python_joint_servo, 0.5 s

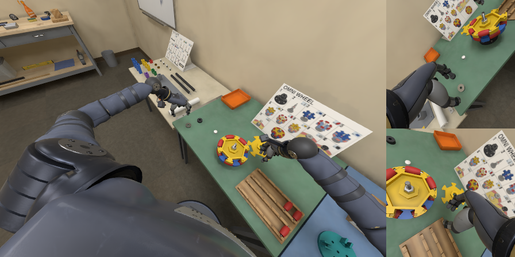R joints 43 41 -61 110 39 -79 55, 491 -141 951, -22 4 -98, 97 10 -21, 31, tips 15 24 124, 24 70 126, 6 70 125, -10 40 65, -22 39 59. L joints 27 61 -32 96 84 -58 -32, 518 329 978, 0 -1 -100, -68 73 -1, 61, tips 15 -9 125, 24 -85 126, 6 -85 126, -10 -40 66, -21 -39 59. Torso joints 820. Base. Camera 114 35 1522, 51 28 -81, 47 -88 0
right.servo_j([0.758, 0.719, -1.062, 1.927, 0.684, -1.374, 0.954])
right.gripper.move(0.031)
right.move_thumb(0.015, 0.024, 0.124)
right.move_index(0.024, 0.070, 0.126)
right.move_middle(0.006, 0.070, 0.125)
right.move_ring(-0.010, 0.040, 0.065)
right.move_little(-0.022, 0.039, 0.059)
left.servo_j([0.464, 1.066, -0.557, 1.676, 1.459, -1.012, -0.563])
left.gripper.move(0.061)
left.move_thumb(0.015, -0.009, 0.125)
left.move_index(0.024, -0.085, 0.126)
left.move_middle(0.006, -0.085, 0.126)
left.move_ring(-0.010, -0.040, 0.066)
left.move_little(-0.021, -0.039, 0.059)
torso.move(0.820)
base.move(0.000, 0.000, 0.000)

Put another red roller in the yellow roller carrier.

right.servo_j([0.664, 1.040, -1.083, 2.043, 0.839, -0.996, 0.571])
right.move_index(0.024, 0.071, 0.126)
right.move_middle(0.006, 0.069, 0.125)
right.move_little(-0.021, 0.039, 0.059)
left.servo_j([0.466, 1.067, -0.557, 1.679, 1.458, -1.013, -0.561])
left.move_little(-0.021, -0.040, 0.059)
torso.move(0.819)
